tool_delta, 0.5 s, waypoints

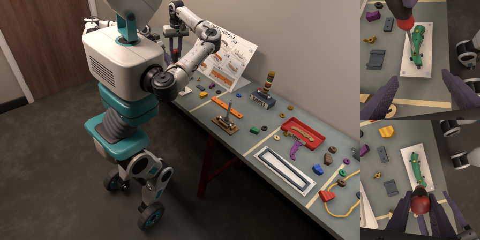R 5 688 1231, 0 100 0, -96 0 -27, 33. L -57 818 1271, 44 82 -36, -63 0 -78, 90. Base. Camera 889, 3 70 72, 100 -5 0

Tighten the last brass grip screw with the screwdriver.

R501498504500500625467 L500500500500500500500 B500500500
